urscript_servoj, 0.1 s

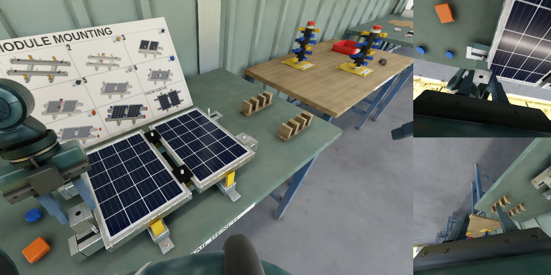R joints 64 80 -42 124 78 -88 39, 439 -351 261, 51 0 -86, -2 100 -1, 60. L joints -49 93 52 138 111 -89 -85, 245 277 166, -22 -21 -95, 71 -71 0, 35. Torso joints 393. Base. Head 8 43. Camera 111 12 506, 72 11 -68, 15 -99 0
servoj([1.1130, 1.3890, -0.7333, 2.1677, 1.3594, -1.5366, 0.6894]) # right
rq_move(117) # right
servoj([-0.8578, 1.6210, 0.9143, 2.4060, 1.9389, -1.5612, -1.4833]) # left
rq_move(174) # left
set_torso([0.393])
set_base([0.000, 0.000, 0.0000])
set_head([0.1478, 0.7496])

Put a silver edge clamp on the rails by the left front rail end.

servoj([-0.8634, 1.6208, 0.9072, 2.4065, 1.9294, -1.5536, -1.4858]) # left
rq_move(254) # left
set_base([0.000, 0.000, -0.0001])
